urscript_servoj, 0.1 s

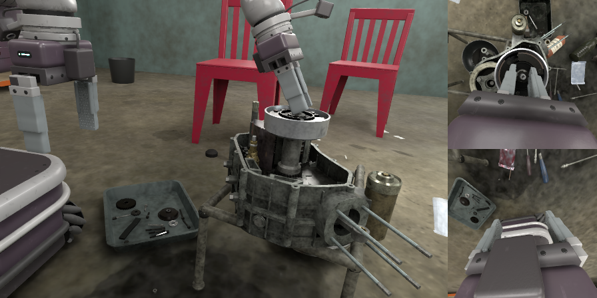R joints -20 19 35 95 0 30 20, 408 -66 415, 0 0 -100, 0 -100 0, 94. L joints -3 72 -6 49 8 37 -15, 736 132 446, 47 -11 -88, -23 -97 0, 27. Torso joints 218. Camera 708 -422 559, -18 92 -36, 98 21 5
servoj([-0.3415, 0.3323, 0.6174, 1.6595, -0.0018, 0.5318, 0.3439]) # right
rq_move(0) # right
servoj([-0.0575, 1.2558, -0.1127, 0.8538, 0.1331, 0.6508, -0.2567]) # left
rq_move(181) # left
set_torso([0.218])

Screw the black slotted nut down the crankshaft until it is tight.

servoj([-0.3424, 0.3334, 0.6169, 1.6583, -0.0016, 0.5331, 0.3439]) # right
servoj([-0.0534, 1.1349, -0.0540, 1.0260, 0.1602, 0.5417, -0.2916]) # left
rq_move(183) # left
